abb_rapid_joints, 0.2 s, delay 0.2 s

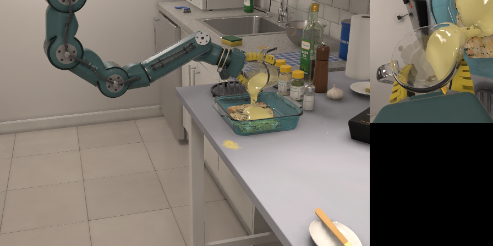R joints -7 -7 45 74 144 52 127, 591 18 128, 86 -36 -36, -32 16 -93, 77. Torso joints 446. Base. Camera -26 -1342 592, 23 89 -39, 97 -25 -2
MoveAbsJ [-7.5,-7.1,45.2,74.2,143.9,52.4,127.2], vmax, fine, tool0;
g_MoveTo 76.6;
Set_torso [446.1];
Set_base [0.0,0.0,0.0];

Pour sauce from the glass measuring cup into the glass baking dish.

MoveAbsJ [-9.2,-6.8,44.7,74.4,142.1,52.6,129.7], vmax, fine, tool0;
g_MoveTo 66.7;
